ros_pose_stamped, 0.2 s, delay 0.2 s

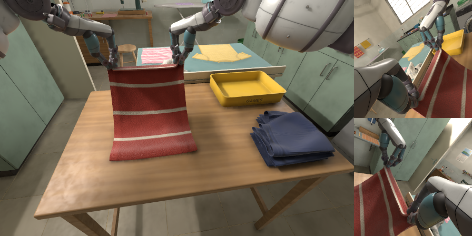R 844 -123 227, 13 14 -98, 70 69 19, 0, tips 21 47 154, 31 63 155, 4 59 153. L 845 120 230, 14 -13 -98, -68 70 -19, 0, tips 18 -44 153, 30 -61 154, 7 -63 155. Base. Head -10 42. Camera 258 -14 463, 73 -13 -67, -17 -99 0
right_pose: {position: {x: 0.8438, y: -0.1228, z: 0.2272}, orientation: {x: 0.386, y: 0.918, z: 0.090, w: 0.033}}
right_gripper: {position: 0.0000}
right_thumb: {thumb_x: 0.0211, thumb_y: 0.0469, thumb_z: 0.1539}
right_index: {index_x: 0.0309, index_y: 0.0630, index_z: 0.1551}
right_middle: {middle_x: 0.0037, middle_y: 0.0588, middle_z: 0.1535}
left_pose: {position: {x: 0.8445, y: 0.1195, z: 0.2296}, orientation: {x: -0.375, y: 0.922, z: -0.087, w: 0.039}}
left_gripper: {position: 0.0000}
left_thumb: {thumb_x: 0.0185, thumb_y: -0.0442, thumb_z: 0.1535}
left_index: {index_x: 0.0304, index_y: -0.0613, index_z: 0.1545}
left_middle: {middle_x: 0.0067, middle_y: -0.0630, middle_z: 0.1552}
base: {forward: 0.0000, left: 0.0000, turn_left: 0.000}
head: {pan: -0.173, tilt: 0.731}

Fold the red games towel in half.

right_pose: {position: {x: 0.8629, y: -0.1238, z: 0.2138}, orientation: {x: 0.385, y: 0.918, z: 0.083, w: 0.033}}
right_thumb: {thumb_x: 0.0262, thumb_y: 0.0861, thumb_z: 0.1358}
right_index: {index_x: 0.0278, index_y: 0.0364, index_z: 0.1424}
right_middle: {middle_x: 0.0066, middle_y: 0.0484, middle_z: 0.1475}
left_pose: {position: {x: 0.8635, y: 0.1199, z: 0.2164}, orientation: {x: -0.375, y: 0.923, z: -0.082, w: 0.040}}
left_thumb: {thumb_x: 0.0260, thumb_y: -0.0830, thumb_z: 0.1362}
left_index: {index_x: 0.0281, index_y: -0.0367, index_z: 0.1418}
left_middle: {middle_x: 0.0069, middle_y: -0.0495, middle_z: 0.1476}
base: {forward: -0.0001, left: -0.0002, turn_left: 0.000}
head: {pan: -0.174, tilt: 0.731}
